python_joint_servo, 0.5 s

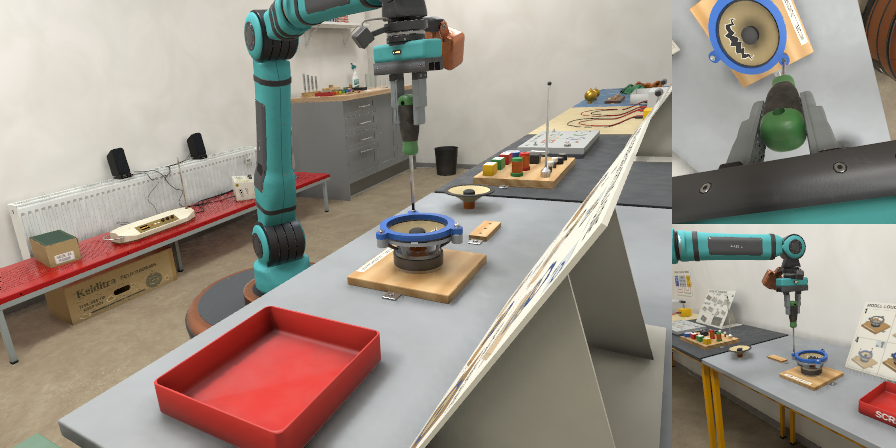R joints 5 7 83 0 89 -102, 731 -57 258, 1 0 -100, -99 -13 -1, 31. Camera 1368 -646 346, -80 53 -30, 57 82 -8
arm.servo_j([0.087, 0.125, 1.455, 0.004, 1.550, -1.789])
arm.gripper.move(0.031)

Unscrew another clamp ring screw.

arm.servo_j([0.086, 0.127, 1.439, 0.002, 1.569, -2.266])
arm.gripper.move(0.022)
